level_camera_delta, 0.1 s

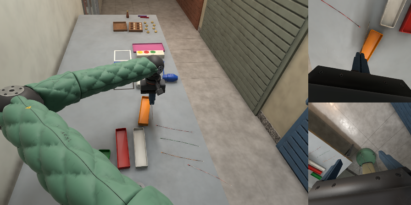R 542 380 407, 0 100 0, 89 0 -45, 110. L 21 658 701, 1 100 0, -99 1 -12, 1. Camera 751, 3 69 73, 100 -5 0

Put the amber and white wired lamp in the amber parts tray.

R500500500500500500500 L475500503500513501503
